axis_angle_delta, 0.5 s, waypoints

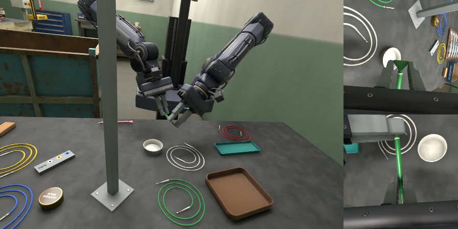R 469 -107 112, 33 36 -87, 25 -93 -28, 8. L 553 -80 124, 33 -63 -71, 7 -73 68, 25. Camera 1070 -187 428, -87 16 -47, 11 99 13

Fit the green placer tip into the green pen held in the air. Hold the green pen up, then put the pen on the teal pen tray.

right position: -0.1 0.0 0.0; rotation: 0.12 -0.53 0.84 0.2; gripper: 0.0
left position: 0.0 0.0 0.0; rotation: 0.51 -0.86 -0.01 0.5; gripper: 4.4
